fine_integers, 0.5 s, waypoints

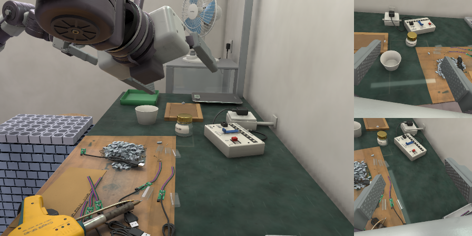R 421 -395 252, 85 25 -46, 45 -79 41, 104. L 559 81 229, 52 -76 -38, -84 -53 -10, 104. Camera 90 -727 333, 67 67 -31, 72 -70 3
42083,-39499,25228,24143,9629,15765,10399,55871,8142,22883,19604,-11788,13885,10400

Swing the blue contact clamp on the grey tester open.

54522,-33497,20319,25322,3661,15410,6748,55932,8093,22858,19584,-11789,13891,10400
